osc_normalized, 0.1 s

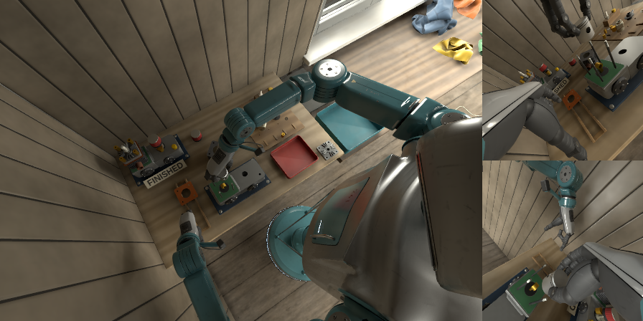R 491 66 251, 0 0 -100, 26 97 0, 32, tips 16 22 124, 22 69 126, 4 69 125. L 480 260 172, 0 0 -100, -87 50 0, 68, tips 15 10 124, 15 -103 124, 6 -44 74. Base. Camera 292 211 993, 21 -28 -94, -84 -55 -3

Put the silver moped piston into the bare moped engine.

[-0.001, 0.019, -0.109, 0.000, 0.000, 0.000, 0.63, 0.000, 0.000, 0.000, 0.000, 0.000, 0.000, 0.000, 0.000, 0.000, 0.000, 0.000, 0.000, 0.000, 0.000, 0.000, -0.42, 0.000, 0.000, 0.000, 0.000, 0.000, 0.000, 0.000, 0.000, 0.000, 0.000, 0.000, 0.000]
